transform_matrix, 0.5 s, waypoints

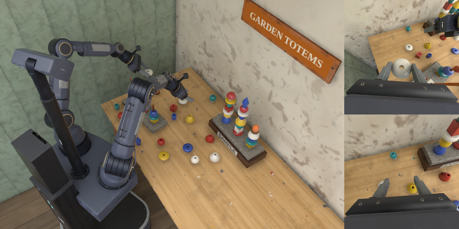R 652 -149 157, 56 -31 -77, -49 -87 0, 68. L 619 124 208, 46 -54 -71, -76 -65 0, 54. Base. Camera -353 -837 1428, 50 40 -76, 62 -78 0
right matrix: 0.672 -0.486 0.559 0.652 -0.372 -0.874 -0.313 -0.149 0.640 0.002 -0.768 0.157; gripper: 0.068
left matrix: 0.464 -0.760 0.456 0.619 -0.538 -0.650 -0.536 0.124 0.704 0.004 -0.711 0.208; gripper: 0.054
base: 0.000 0.000 0.000

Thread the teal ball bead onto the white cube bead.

right matrix: 0.710 -0.191 0.677 0.780 -0.140 -0.982 -0.131 -0.194 0.690 -0.002 -0.724 0.108
left matrix: 0.444 -0.776 0.448 0.513 -0.545 -0.631 -0.552 0.151 0.711 0.001 -0.703 0.256; gripper: 0.044
